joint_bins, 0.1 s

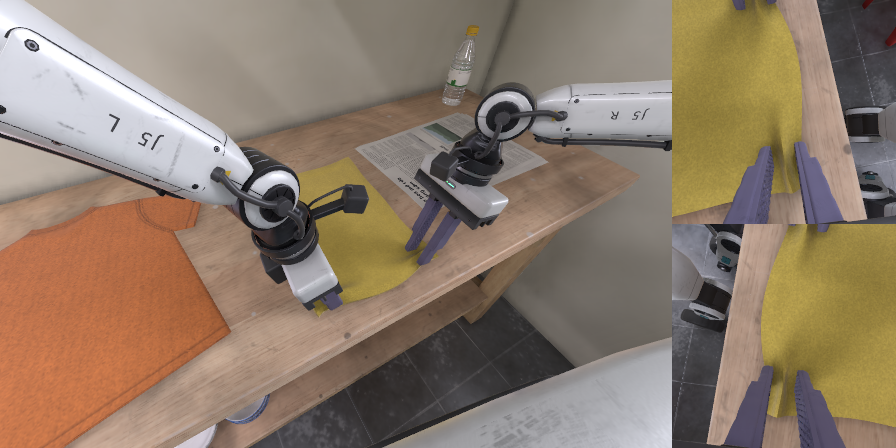R joints 113 67 -122 114 -73 68 -60, 392 -264 177, -4 25 -97, 98 18 0, 24. L joints 135 -12 -138 106 -28 23 -21, 361 -84 177, 3 -26 -96, -99 -13 0, 23. Torso joints 348. Base. Head -18 48. Camera 144 -24 594, 64 -21 -74, -31 -95 0

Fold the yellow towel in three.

128 128 128 128 128 128 128 47 128 128 128 128 128 128 128 46 128 128 128 128 128 128
